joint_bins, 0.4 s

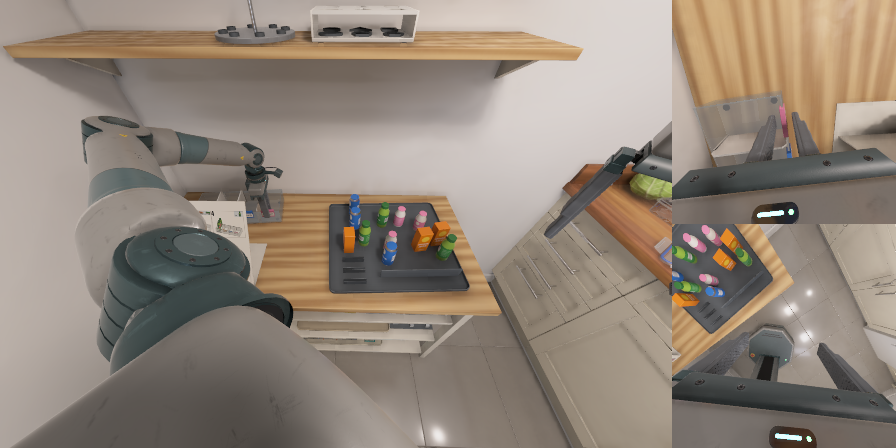R joints 120 28 -97 107 -62 90 -102, 515 -86 456, 0 0 -100, 0 -100 0, 128. L joints 52 90 -82 84 -86 60 -48, 386 741 66, 0 0 -100, -65 -76 0, 30. Torso joints 812. Base. Head 45 47. Camera 111 59 717, 48 48 -73, 71 -71 0

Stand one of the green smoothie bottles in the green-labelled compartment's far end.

128 128 128 128 128 128 128 255 132 133 134 135 127 138 131 59 128 128 128 128 128 128
